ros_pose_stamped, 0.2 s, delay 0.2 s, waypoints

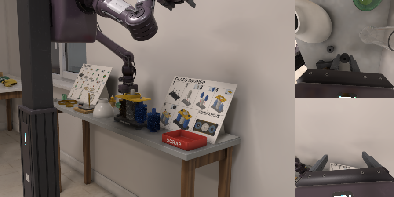R 474 -281 1357, 92 23 -32, 26 -96 5, 110. L 530 211 816, -1 0 -100, 98 -18 0, 28. Base. Camera -641 -1403 1221, 62 76 -18, 77 -63 1
right_pose: {position: {x: 0.4742, y: -0.2813, z: 1.3574}, orientation: {x: -0.804, y: -0.121, z: -0.579, w: 0.056}}
right_gripper: {position: 0.1100}
left_pose: {position: {x: 0.5299, y: 0.2109, z: 0.8161}, orientation: {x: -0.767, y: -0.642, z: 0.003, w: 0.001}}
left_gripper: {position: 0.0281}
base: {forward: 0.0000, left: 0.0000, turn_left: 0.000}

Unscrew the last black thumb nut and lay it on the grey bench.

right_pose: {position: {x: 0.4745, y: -0.2814, z: 1.3571}, orientation: {x: -0.804, y: -0.122, z: -0.579, w: 0.056}}
left_pose: {position: {x: 0.5299, y: 0.2109, z: 0.7601}, orientation: {x: -0.762, y: -0.648, z: -0.001, w: 0.002}}
left_gripper: {position: 0.0184}
base: {forward: 0.0004, left: -0.0002, turn_left: 0.000}
